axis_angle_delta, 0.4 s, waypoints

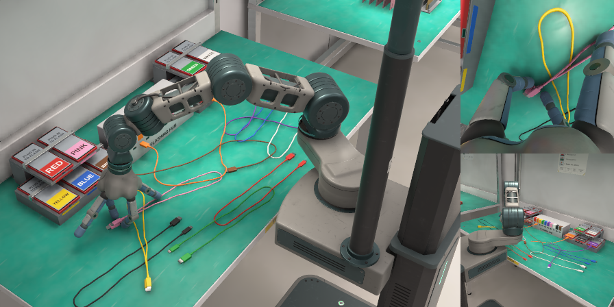R 529 336 19, 2 14 -99, -98 19 0, 24, tips 0 -22 158, 124 0 138, 0 22 157, -124 0 138. Base. Camera -368 1107 1201, 44 -63 -64, -82 -58 0

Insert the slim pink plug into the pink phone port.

position: 0.0 0.1 0.0; gripper: 1.3; thumb: 0.0 0.6 0.0; index: 0.1 0.0 0.0; middle: 0.0 -0.5 0.0; ring: 0.0 0.0 0.0
base: 0.0 0.0 0.0
